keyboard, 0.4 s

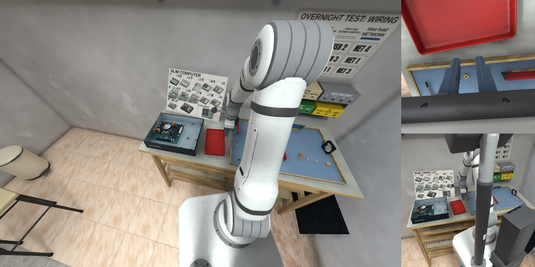R 151 582 499, 0 100 0, 21 0 98, 22. Base. Camera 1536, 0 76 65, 100 0 0

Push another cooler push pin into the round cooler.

> d85 s32
